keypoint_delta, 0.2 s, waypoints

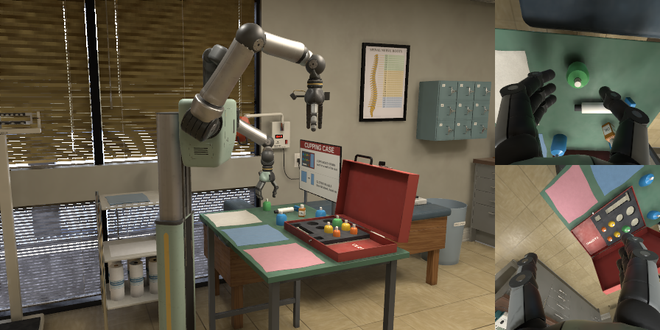R 260 98 1609, 0 100 0, 17 0 98, 126, tips 0 -75 145, 23 74 147, 0 74 147, -23 74 147. L 113 543 2324, -1 100 1, 93 0 37, 69, tips 0 44 145, 23 -42 147, 0 -42 147, -23 -42 147. Base. Camera 631, 0 15 99, 100 0 0

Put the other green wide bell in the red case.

R500500500 L500537500504500503496501499t500501500i500500500m500499500r500500500 B500500500
